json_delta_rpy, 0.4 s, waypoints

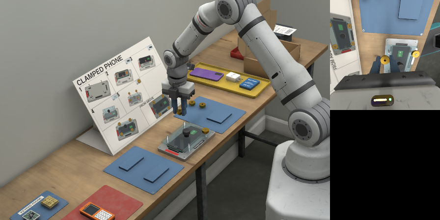R 536 -295 91, -1 0 -100, -97 25 1, 25. Base. Camera 68 1346 1175, 26 -81 -53, -96 -26 -7

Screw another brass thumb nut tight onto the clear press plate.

{"arm": {"position": {"x": 14.0, "y": 52.6, "z": -1.2}, "rotation": {"roll": 0.0, "pitch": -0.1, "yaw": 42.9}, "grip": 0.14}, "base": {"forward": 0.1, "left": 0.0, "turn_left": 0.0}}
